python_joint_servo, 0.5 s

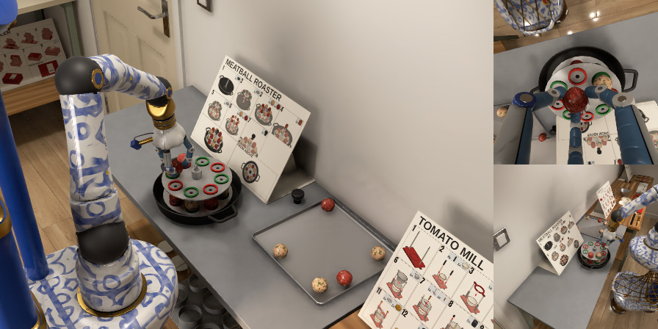R joints -76 20 -40 114 11 45 -17, 386 264 156, 13 -2 -99, 67 74 7, 33, tips 0 -25 146, 21 12 146, -21 12 146. Torso joints 514. Base. Camera -262 -990 1235, 46 65 -61, 82 -58 0
arm.servo_j([-1.334, 0.353, -0.703, 1.995, 0.190, 0.791, -0.292])
arm.gripper.move(0.033)
arm.move_thumb(0.000, -0.025, 0.146)
arm.move_index(0.021, 0.012, 0.146)
arm.move_middle(-0.021, 0.012, 0.146)
torso.move(0.514)
base.move(0.000, 0.000, 0.000)

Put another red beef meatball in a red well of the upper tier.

arm.servo_j([-1.360, 0.369, -0.724, 1.998, 0.218, 0.784, -0.302])
arm.gripper.move(0.019)
arm.move_thumb(0.000, -0.016, 0.143)
arm.move_index(0.009, 0.006, 0.141)
arm.move_middle(-0.009, 0.006, 0.141)
